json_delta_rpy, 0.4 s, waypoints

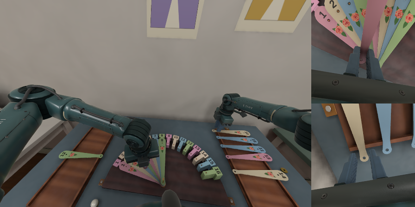R 609 -322 49, 0 -1 -100, -100 -2 0, 25. L 328 79 106, 13 0 -99, 30 -95 4, 14. Base. Camera 118 10 536, 82 10 -56, 11 -99 0

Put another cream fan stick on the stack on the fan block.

{"right": {"position": {"x": 0.3, "y": 0.2, "z": 0.9}, "rotation": {"roll": 0.0, "pitch": -0.1, "yaw": 0.0}}, "left": {"position": {"x": -23.0, "y": -73.8, "z": -8.2}, "rotation": {"roll": 3.2, "pitch": -2.5, "yaw": -20.5}, "grip": 0.00}}
